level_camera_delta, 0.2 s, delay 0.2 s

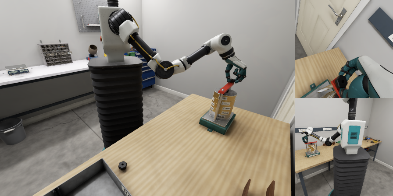R 472 238 698, 1 100 1, 96 0 -27, 21, tips 7 30 123, 25 66 125, 5 65 124, -10 43 56, -22 42 51. Base. Camera 484, 0 45 89, 100 0 0

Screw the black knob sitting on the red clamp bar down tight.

R498498499500579500479t520532486i496481492m500491497r500500500l501499501 B500500499
